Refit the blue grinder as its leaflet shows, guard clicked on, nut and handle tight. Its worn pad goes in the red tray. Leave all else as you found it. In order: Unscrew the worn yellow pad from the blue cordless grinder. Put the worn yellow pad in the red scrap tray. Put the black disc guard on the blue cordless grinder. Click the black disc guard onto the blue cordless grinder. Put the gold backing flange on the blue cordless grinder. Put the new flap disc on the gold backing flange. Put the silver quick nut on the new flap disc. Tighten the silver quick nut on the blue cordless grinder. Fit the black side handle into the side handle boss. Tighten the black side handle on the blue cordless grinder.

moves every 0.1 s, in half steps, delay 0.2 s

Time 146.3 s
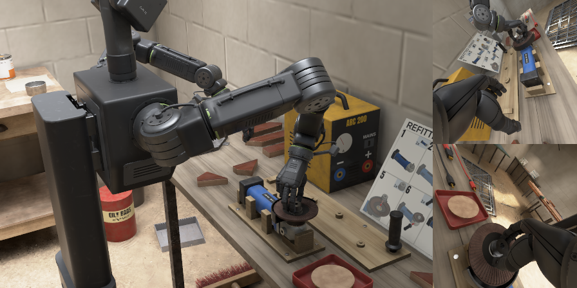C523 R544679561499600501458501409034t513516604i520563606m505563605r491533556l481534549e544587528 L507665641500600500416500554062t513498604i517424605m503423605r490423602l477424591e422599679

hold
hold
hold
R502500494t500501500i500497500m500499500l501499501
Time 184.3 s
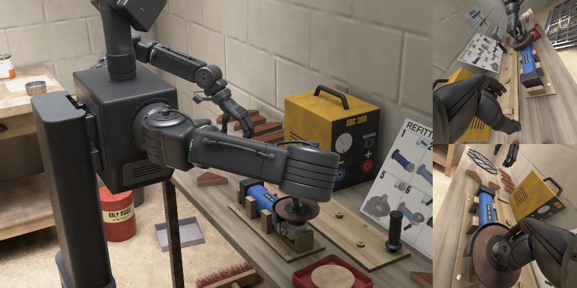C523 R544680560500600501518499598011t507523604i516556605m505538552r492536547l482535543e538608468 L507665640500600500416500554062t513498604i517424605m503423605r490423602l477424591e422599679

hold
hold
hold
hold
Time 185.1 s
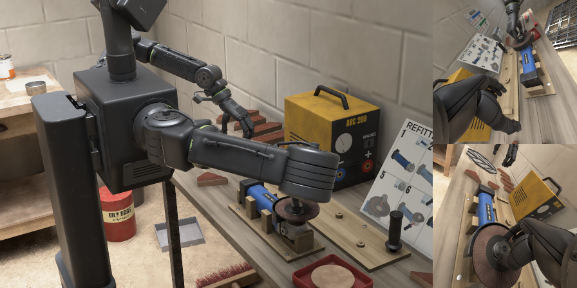C523 R544680560500600501521499598011t507523603i516556605m505538552r492536547l482535543e538609468 L507665640500600500416500554062t513498604i517424605m503423605r490423602l477424591e422599679

hold
hold
hold
hold
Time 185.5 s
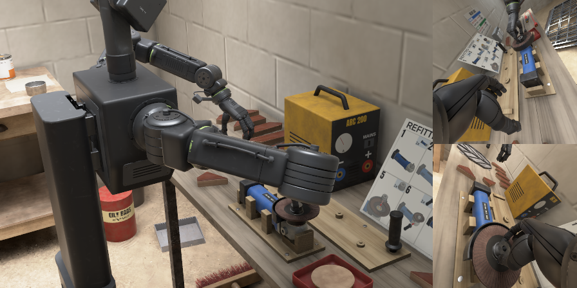C523 R544680560500600500527500596011t507523603i516556605m505538552r492536547l482535543e537610468 L507665640500600500416500554062t513498604i517424605m503423605r490423602l477424591e422599679

R498500499500500500500
hold
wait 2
R498498499500500500500
hold
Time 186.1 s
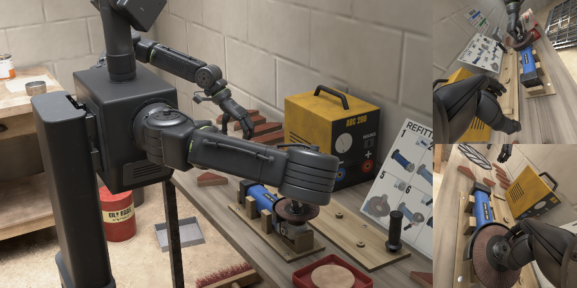C523 R544680560500600501526499597011t507523603i516556605m505538552r492536547l482535543e537609467 L508665640500600500416500554062t513498604i517424605m503423605r490423602l477424591e422599679

hold
hold
Rt515530488i502470486
Rt505509498i500491498
Rt500499500i500501500
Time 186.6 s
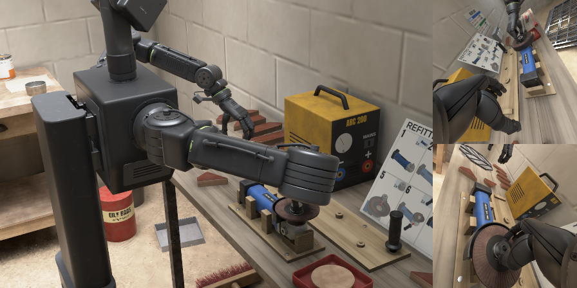C523 R544680560500600501525499597011t507523603i515556605m505538552r492536547l482535543e537609467 L508665640500600500416500554062t513498604i517424605m503423605r490423602l477424591e422599679

Rt500499500i499502500
R498500499t501499500i499502500
Rt501499500i500502500
Rt503493500i500506500m500499502r500500501l500500501
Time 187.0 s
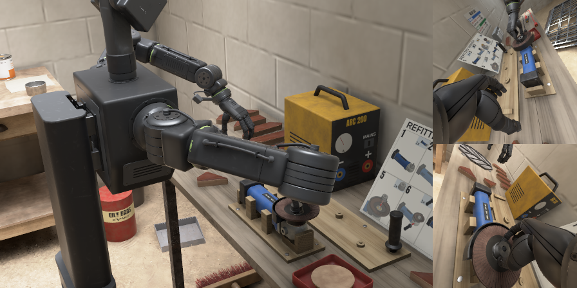C523 R544680560500600501525500597015t506520604i516559605m505538552r492536547l482535543e537609467 L507665640500600500416500554062t513498604i517424605m503423605r490423602l477424591e422599679

Rt505492500i498507500m500500505r500499503
Rt505495501i498504500m500500506l500499504
Rt504500501m500500505r500498505l500499503
Rt503500501i498502500m500500504r500500504l501498503
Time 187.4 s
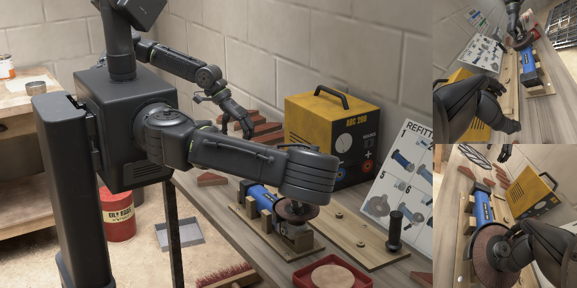C523 R544680560500600501526500597023t509515604i515563605m505537556r492535549l482535544e537609467 L507665640500600500416500554062t513498604i517424605m503423605r490423602l477424591e422599679

Rt503500500m500499504r500500503l501499503
Ri498502500r500500502
Rm500500501
Rr500500501l500500501
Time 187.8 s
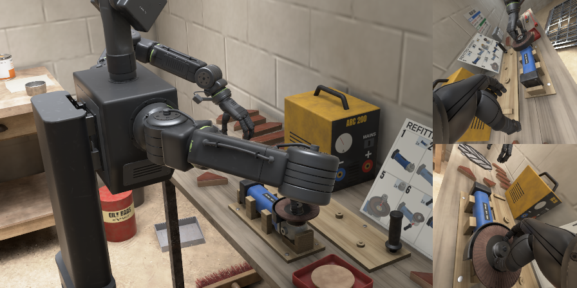C523 R544680560500600501526500597022t512516604i513564605m505536562r492534553l482533549e537609467 L508665640500600500416500554062t513498604i517424605m503423605r490423602l477424591e422599679

Rr500500501
Ri500502500
hold
Ri500503500
R500496500500502500500
R500490500498504499500
R500484500t501499501
R500478500t499500500i500502500
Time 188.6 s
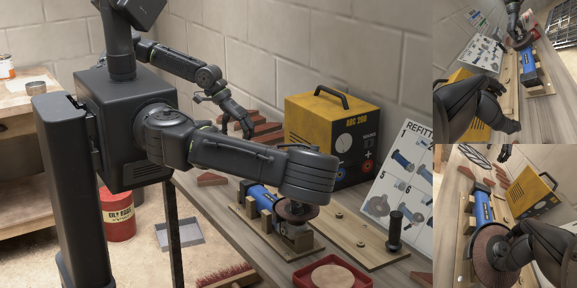C523 R544680560500600500527500596023t514515604i512565605m505537562r492534555l482533550e537609467 L508665640500600500416500554062t513498604i517424605m503423605r490423602l477424591e422599679

R506468499498504499500i500498500
R515456496500506500500i500496500
R541458490500512500500
R573470483500522500500
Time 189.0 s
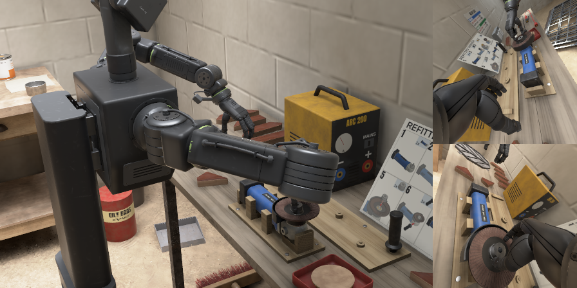C523 R545675560500600500529500596023t513516604i512565605m505537562r492534555l482533550e537608467 L508665640500600500416500554062t513498604i517424605m503423605r490423602l477424591e422599679

R605484476500532500500
R624492473500538500500
R637496472501540498500e506490512
R641498470501542498500
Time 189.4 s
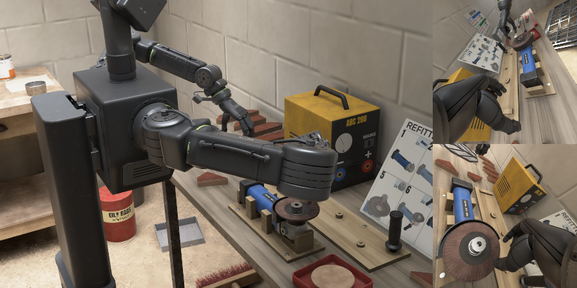C523 R559672557500600500542501591022t513516604i512563605m505537562r492534555l482533550e536606466 L507665640500600500416500554062t513498604i517424605m503423605r490423602l477424591e422599679

R642498468500542497500
R642498468500544497500
R638498470500542497500
R632498473500540497500
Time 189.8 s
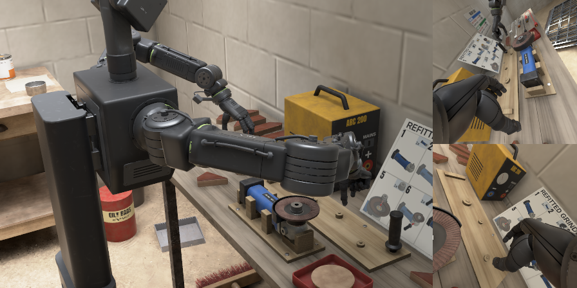C523 R579672553499600500559501581022t513515604i512563605m505537562r492534555l482533550e538605468 L508665640500600500416500554062t513498604i517424605m503423605r490423602l477424591e422599679

R609502477500536497500
R581508481500530497500
R551512487500522497500
R527512492
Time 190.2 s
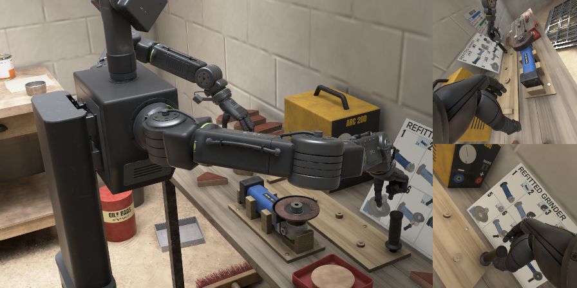C523 R601672549499600500576501565022t513515604i512563605m505537562r492534555l482533550e542606475 L508665640500600500416500554062t513498604i517424605m503423605r490423602l477424591e422599679

R511508495
R501504498
R498502499
hold
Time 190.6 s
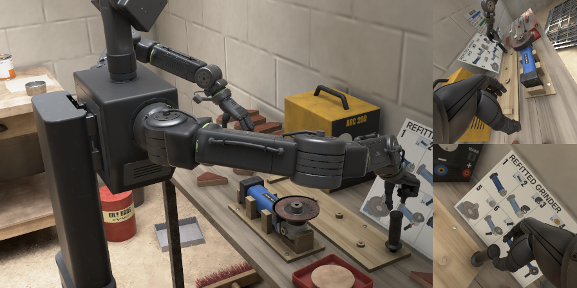C523 R605674548500600500580500560022t513515604i512563605m505537562r492534555l482533550e543607477 L508665640500600500416500554062t513498604i517424605m503423605r490423602l477424591e422599679

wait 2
Rt500499500i501502500m500500501
Rt500493501i501509501m499501511
Rt500484501i504518501m499513531
Rt500478500i505518500m499539540
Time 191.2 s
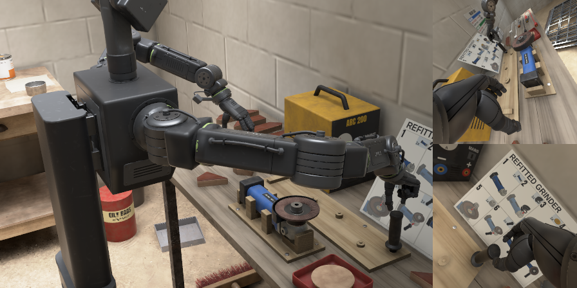C523 R605674548500600499580500560025t513514605i513567606m505536565r492534555l482533550e543607477 L508665640500600500416500554062t513498604i517424605m503423605r490423602l477424591e422599679

Rt500481498i504515498m500549529
Ri504509498m501535511
Rm501519500
hold
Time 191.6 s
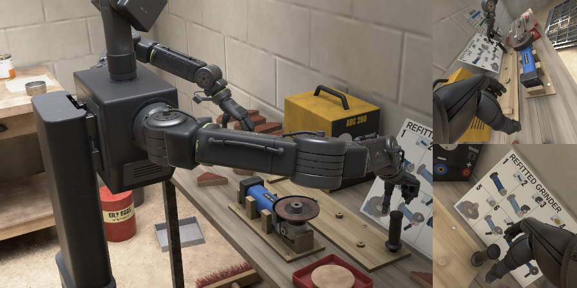C523 R605674548500600499580500560080t513491604i518588605m504582606r492534555l482533550e543607477 L508665640500600500416500554062t513498604i517424605m503423605r490423602l477424591e422599679

Ri501499500m500501499
R499510502t500506501i500494501m500493500
R500526503502500501500t500511501i500489500m500488500e507506515
R500546503t500515501i500491499m500488500e509514521
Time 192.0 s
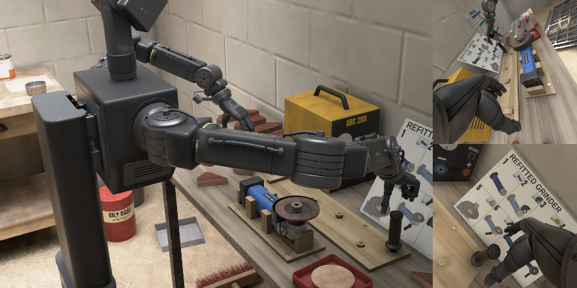C523 R605674548500600499580500560080t513491604i520584606m505586605r492534555l482533550e543607477 L508665640500600500416500554062t513498604i517424605m503423605r490423602l477424591e422599679

R500562503t500513500m500489500
R499562502t500505500i500498499m500495500
R497552500t500502500i500498500m500499500
R498536499t500509500i500494501m500496500
